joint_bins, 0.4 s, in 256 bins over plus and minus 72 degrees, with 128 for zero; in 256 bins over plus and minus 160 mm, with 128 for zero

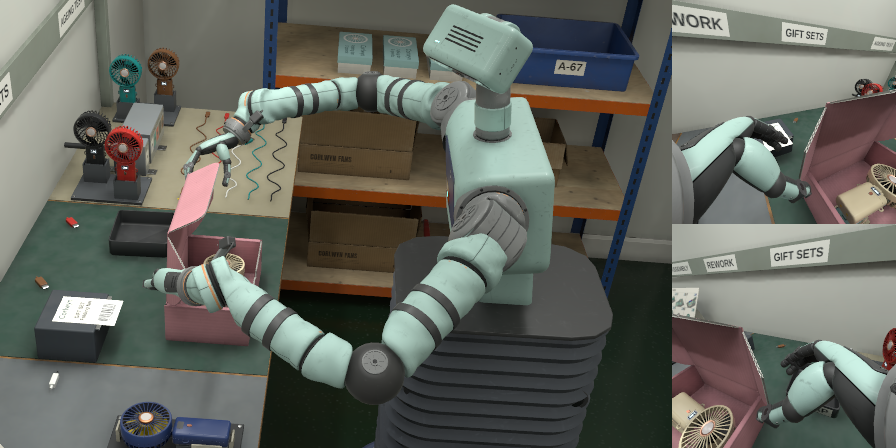R joints 53 65 -42 94 105 -43 51, 588 -188 184, -5 73 -68, 100 6 0, 59, tips 13 5 105, 18 78 106, 3 75 105. L joints 46 57 -28 94 99 -55 55, 588 184 184, -5 -73 -68, -100 6 0, 57, tips 13 -6 105, 18 -76 107, 3 -75 105. Torso joints 228. Base. Camera 341 1497 1162, -1 -85 -53, -100 -3 7

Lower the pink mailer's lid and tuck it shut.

130 125 130 120 140 120 115 177 128 128 128 128 126 128 128 127 128 131 126 129 120 139 122 116 179 128 128 128 128 130 128 128 128 128 128 128 128 128
